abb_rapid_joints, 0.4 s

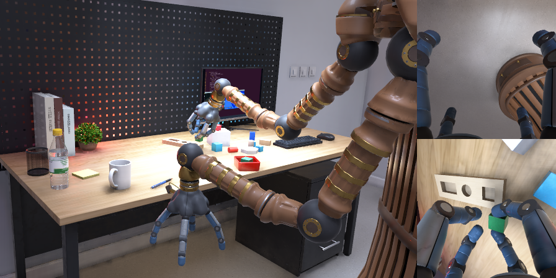R joints 61 40 -19 75 21 -85 -149, 666 -837 838, 43 -20 -88, -26 90 -34, 34, tips 0 -25 176, 29 -3 176, -3 29 176, -23 0 174. L joints -27 16 -2 92 0 -108 118, 586 -28 668, 0 0 -100, 0 -100 0, 195, tips 0 110 179, 110 0 179, 0 -110 179, -110 0 179. Torso joints 303. Camera 434 1102 1279, 9 -97 -23, -99 -10 5
T_ROB_R: MoveAbsJ [60.9,40.3,-19.5,75.2,20.6,-85.4,-149.1], vmax, fine, tool0;
T_ROB_R: g_MoveTo 34.3;
T_ROB_R: Set_thumb [0.0,-25.3,175.7];
T_ROB_R: Set_index [28.7,-3.3,176.3];
T_ROB_R: Set_middle [-3.3,28.6,176.4];
T_ROB_R: Set_ring [-22.5,0.0,174.0];
T_ROB_L: MoveAbsJ [-26.7,16.2,-1.6,92.0,0.4,-108.1,118.4], vmax, fine, tool0;
T_ROB_L: g_MoveTo 195.4;
T_ROB_L: Set_thumb [0.0,109.8,178.8];
T_ROB_L: Set_index [109.9,0.0,178.8];
T_ROB_L: Set_middle [0.0,-109.8,178.8];
T_ROB_L: Set_ring [-109.8,0.0,178.8];
Set_torso [303.1];

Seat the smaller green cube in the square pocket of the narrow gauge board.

T_ROB_R: MoveAbsJ [60.6,41.9,-19.3,72.3,21.1,-84.5,-149.7], vmax, fine, tool0;
T_ROB_R: g_MoveTo 19.7;
T_ROB_R: Set_thumb [0.0,-25.1,175.7];
T_ROB_R: Set_index [22.9,0.2,173.8];
T_ROB_R: Set_middle [0.3,22.6,173.8];
T_ROB_R: Set_ring [-22.2,0.0,173.8];
T_ROB_L: MoveAbsJ [-26.7,16.3,-1.6,91.9,0.4,-108.1,118.4], vmax, fine, tool0;
